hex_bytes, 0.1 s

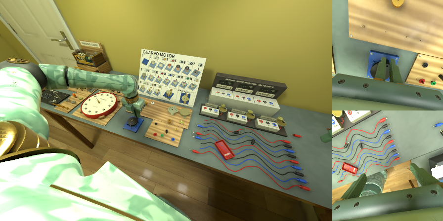R 526 297 128, 0 100 0, 87 0 -49, 110. L -166 488 405, 0 100 0, 94 0 -34, 10. Base. Camera 529, 0 74 67, 100 0 0

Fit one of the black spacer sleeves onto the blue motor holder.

8008008008008008000008087FD81D800800800FFF800800800
